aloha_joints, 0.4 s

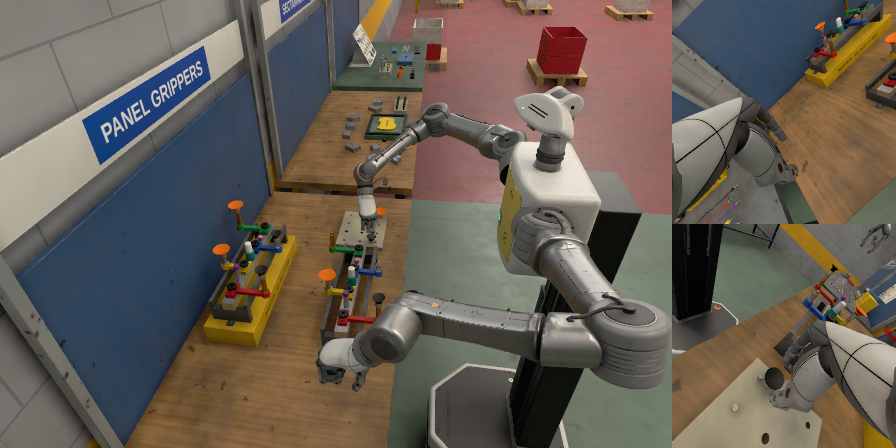R joints 62 69 -81 97 124 -54 -81, 552 -307 78, 0 0 -100, -22 98 0, 31, tips 13 18 134, 16 83 135, 7 47 80, -10 43 71. L joints 97 117 -105 121 94 -41 11, 502 551 333, 0 0 -100, -98 20 0, 26, tips 14 -21 134, 16 -80 136, 7 -47 80, -11 -44 71. Torso joints 844. Base. Camera 372 1093 1134, 18 -79 -58, -98 -19 -5
[1.694, 2.045, -1.837, 2.110, 1.647, -0.714, 0.186, 0.25, 0.014, -0.021, 0.134, 0.016, -0.080, 0.136, 0.007, -0.047, 0.080, -0.011, -0.044, 0.071, 1.078, 1.209, -1.411, 1.701, 2.165, -0.947, -1.412, 0.30, 0.013, 0.018, 0.134, 0.016, 0.083, 0.135, 0.007, 0.047, 0.080, -0.010, 0.043, 0.071, 0.844, 0.000, 0.000, 0.000]

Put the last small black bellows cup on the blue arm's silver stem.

[1.694, 2.045, -1.837, 2.111, 1.647, -0.714, 0.186, 0.25, 0.014, -0.021, 0.134, 0.016, -0.080, 0.136, 0.007, -0.047, 0.080, -0.011, -0.044, 0.071, 1.026, 1.158, -1.409, 1.645, 2.141, -0.926, -1.446, 0.30, 0.013, 0.018, 0.134, 0.016, 0.084, 0.135, 0.007, 0.047, 0.081, -0.010, 0.043, 0.072, 0.844, 0.000, 0.000, 0.000]
